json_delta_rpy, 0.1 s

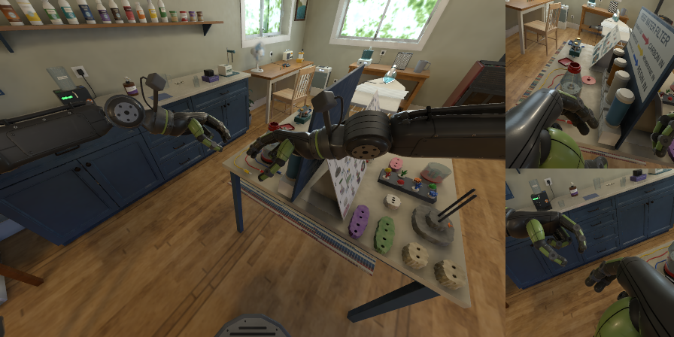R 418 -11 359, -18 73 -66, 97 25 1, 71, tips 15 4 124, 24 90 125, 7 91 125, -10 40 67, -22 39 59. L 509 88 361, -18 -73 -66, -97 24 -1, 34, tips 15 -22 124, 24 -71 125, 7 -71 125, -10 -41 66, -21 -39 60. Base. Head 0 42. Camera 107 2 625, 74 0 -67, 0 -100 0

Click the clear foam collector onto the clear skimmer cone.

{"right": {"position": {"x": 0.5, "y": 0.9, "z": -0.1}}, "left": {"position": {"x": 0.4, "y": 1.0, "z": -0.3}}, "base": {"forward": -9.3, "left": -19.2, "turn_left": 0.8}}
